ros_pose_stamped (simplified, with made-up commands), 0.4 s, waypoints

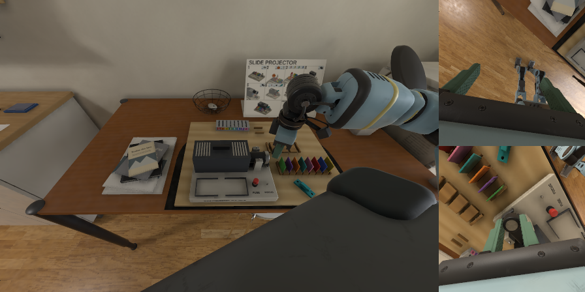R 396 -345 144, 1 -1 -100, -65 76 -2, 29. L 397 304 401, 0 0 -100, 0 -100 0, 110. Base. Head -24 47. Camera 180 -33 520, 62 -28 -73, -41 -91 0
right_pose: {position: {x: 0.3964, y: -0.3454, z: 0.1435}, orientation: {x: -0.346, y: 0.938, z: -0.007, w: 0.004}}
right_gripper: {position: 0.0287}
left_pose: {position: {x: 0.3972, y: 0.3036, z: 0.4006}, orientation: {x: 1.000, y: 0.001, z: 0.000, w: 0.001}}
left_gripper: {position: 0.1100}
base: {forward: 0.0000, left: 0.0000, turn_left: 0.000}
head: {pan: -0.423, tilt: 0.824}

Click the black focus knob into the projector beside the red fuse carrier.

right_pose: {position: {x: 0.3429, y: -0.2924, z: 0.1169}, orientation: {x: -0.342, y: 0.940, z: -0.005, w: 0.003}}
right_gripper: {position: 0.0000}
left_pose: {position: {x: 0.3971, y: 0.3036, z: 0.4008}, orientation: {x: 1.000, y: 0.001, z: 0.000, w: 0.000}}
base: {forward: 0.0003, left: 0.0004, turn_left: 0.000}
